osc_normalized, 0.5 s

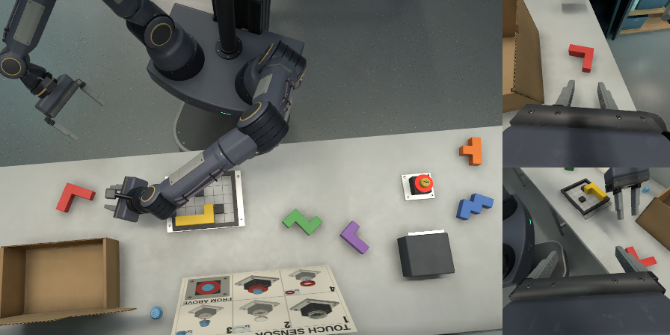R 391 -251 168, 20 71 -67, 98 -19 10, 110. L 564 -124 104, 8 -74 -67, -99 -11 1, 43. Base. Camera 639 308 1309, -23 -8 -97, -33 95 0

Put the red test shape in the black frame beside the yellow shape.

[0.000, -0.002, -0.001, 0.000, 0.000, 0.000, -1.00, 0.053, -0.494, -0.128, -0.018, -0.007, -0.119, 0.21, 0.000, 0.000, 0.000]
